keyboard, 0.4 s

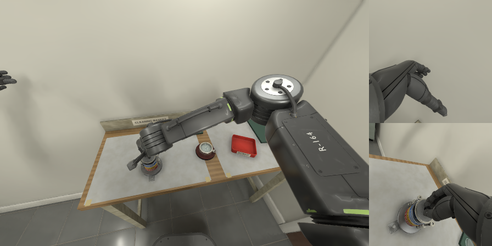R -144 423 261, 1 100 0, -67 0 74, 5, tips 13 31 105, 21 47 105, 5 50 106, -8 36 47, -18 35 43. L -514 152 348, 55 22 81, 83 -3 -56, 81, tips 13 10 103, 18 -89 104, 3 -90 105, -11 -90 102, -24 -88 86. Base. Camera 519, 0 69 72, 100 0 0

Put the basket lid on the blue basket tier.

R> f9 x5
